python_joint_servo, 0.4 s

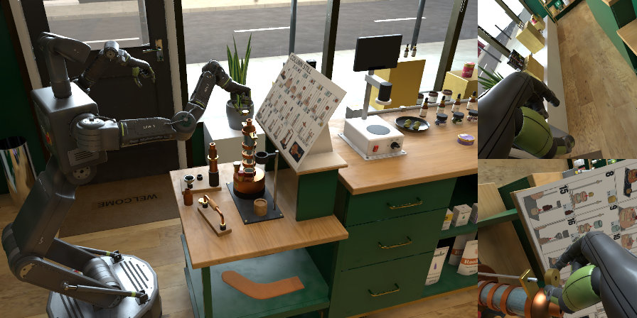R joints 82 13 -48 61 16 -98 12, 675 -227 365, -2 -51 -86, 100 -3 -1, 11, tips 15 29 124, 16 65 125, 6 45 62, -10 43 56, -22 41 51. L joints 52 59 -15 120 65 -95 27, 470 306 383, 18 -3 -98, -97 17 -18, 31, tips 15 -15 124, 15 -78 125, 6 -43 74, -10 -40 66, -21 -39 59. Torso joints 401. Base. Camera -275 -1539 1074, 50 71 -50, 82 -58 -1
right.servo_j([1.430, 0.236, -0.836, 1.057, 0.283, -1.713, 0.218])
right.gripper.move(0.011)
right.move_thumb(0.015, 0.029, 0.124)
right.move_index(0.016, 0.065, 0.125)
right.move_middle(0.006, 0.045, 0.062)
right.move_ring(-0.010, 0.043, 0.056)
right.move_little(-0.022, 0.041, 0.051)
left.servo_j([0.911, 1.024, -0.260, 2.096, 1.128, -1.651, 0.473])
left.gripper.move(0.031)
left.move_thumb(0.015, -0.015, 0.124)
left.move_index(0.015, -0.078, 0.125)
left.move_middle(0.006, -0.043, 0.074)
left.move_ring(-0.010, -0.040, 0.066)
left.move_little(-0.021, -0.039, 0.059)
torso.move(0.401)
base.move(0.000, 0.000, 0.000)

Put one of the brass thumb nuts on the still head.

right.servo_j([1.415, 0.248, -0.835, 1.082, 0.281, -1.713, 0.225])
right.gripper.move(0.000)
right.move_thumb(0.016, 0.048, 0.118)
right.move_index(0.018, 0.045, 0.119)
right.move_ring(-0.011, 0.042, 0.056)
right.move_little(-0.021, 0.041, 0.051)
left.servo_j([0.911, 1.024, -0.260, 2.095, 1.128, -1.651, 0.472])
left.move_index(0.015, -0.079, 0.125)
left.move_middle(0.006, -0.044, 0.073)
